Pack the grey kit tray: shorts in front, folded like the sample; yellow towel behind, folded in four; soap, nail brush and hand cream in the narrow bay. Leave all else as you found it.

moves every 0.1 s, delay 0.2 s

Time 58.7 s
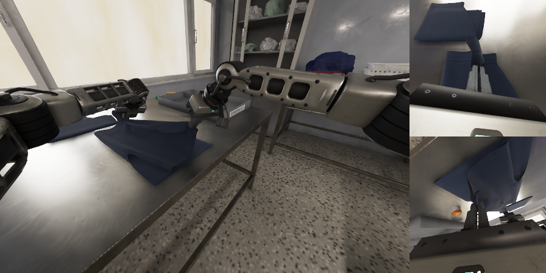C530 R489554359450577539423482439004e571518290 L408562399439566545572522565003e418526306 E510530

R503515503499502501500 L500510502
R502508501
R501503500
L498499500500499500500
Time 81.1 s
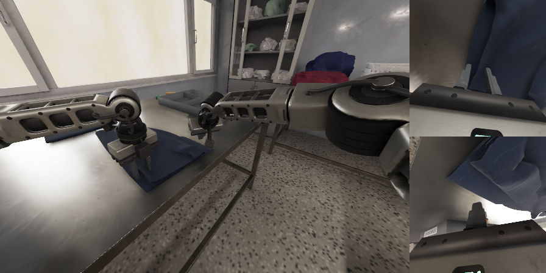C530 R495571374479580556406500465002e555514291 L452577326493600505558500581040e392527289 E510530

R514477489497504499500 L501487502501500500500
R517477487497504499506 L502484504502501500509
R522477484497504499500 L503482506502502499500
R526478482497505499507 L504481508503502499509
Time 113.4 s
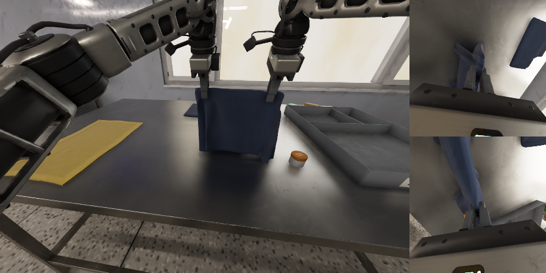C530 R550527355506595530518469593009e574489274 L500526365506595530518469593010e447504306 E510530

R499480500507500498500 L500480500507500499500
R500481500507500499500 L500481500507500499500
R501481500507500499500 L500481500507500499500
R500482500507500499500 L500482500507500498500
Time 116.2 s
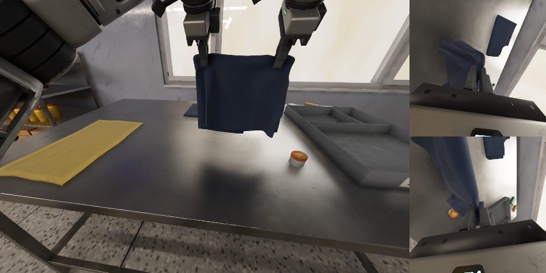C530 R550504355511582556515443581009e577480263 L500503365511582556515443581009e442495301 E510530

hold
hold
hold
hold
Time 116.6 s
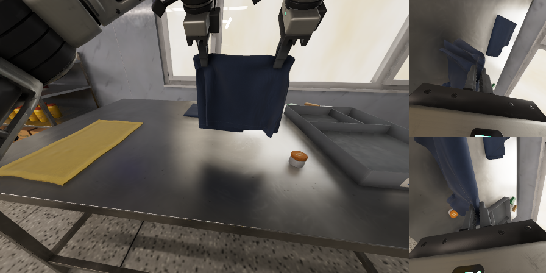C530 R550504355511582556515443581009e577480263 L500503365511582556515443581009e442495301 E510530

hold
hold
hold
hold
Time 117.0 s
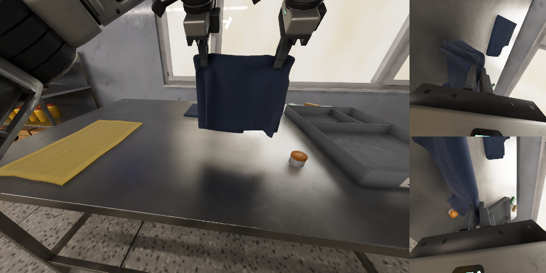C530 R550504355511582556515443581009e577480263 L500503365511582556515443581009e442495301 E510530

hold
hold
hold
hold
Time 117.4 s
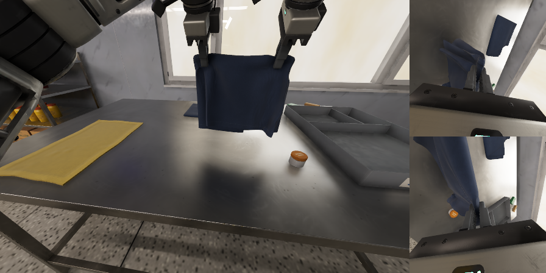C530 R550504355511582556515443581009e577480263 L500503365511582556515443581009e442495301 E510530

hold
hold
hold
hold
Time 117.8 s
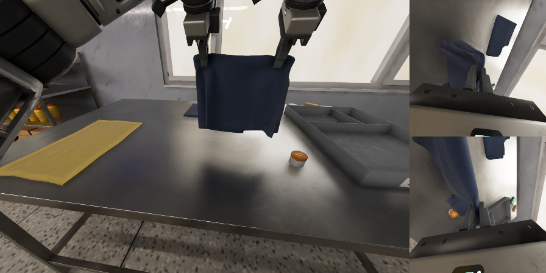C530 R550504355511582556515443581009e577480263 L500503365511582556515443581009e442495301 E510530

hold
hold
hold
hold
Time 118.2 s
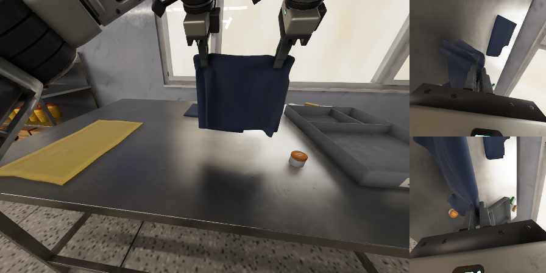C530 R550504355511582556515443581009e577480263 L500503365511582556515443581009e442495301 E510530

hold
hold
hold
hold
hold
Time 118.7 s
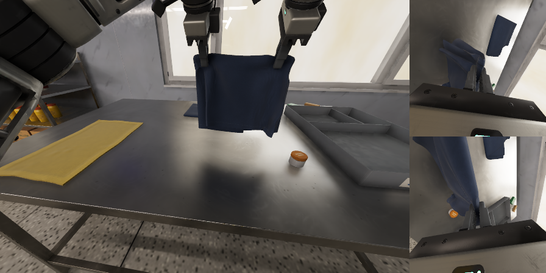C530 R550504355511582556515443581009e577480263 L500503365511582556515443581009e442495301 E510530

hold
B500500496
B500500490
B500500483
B500500476
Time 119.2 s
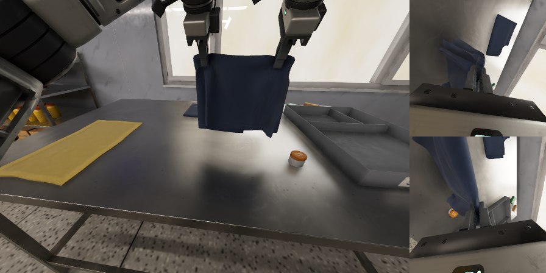C530 R550504355511582556515443581009e577479263 L500503365511582556515443581009e442495301 E510530

R501499500 B500500469
L501499500 B500500463
B500500457
R501500499 B500500452
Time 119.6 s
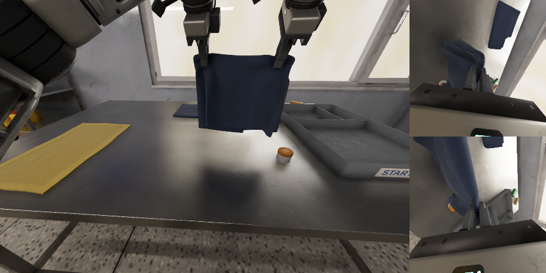C530 R550504355511582556515443581009e577480263 L500503365511582556515443581009e442495301 E510530

L501500499501500500500 B500500446
R501499499501501500500 B500500441
B500500435
B500500431
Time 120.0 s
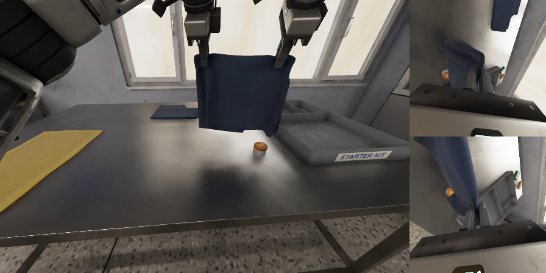C530 R550504355511582556515443581009e576480265 L501503365511582556515443580009e440495299 E510530

B500500427
B500500424
B500500421
L501499500 B500500418
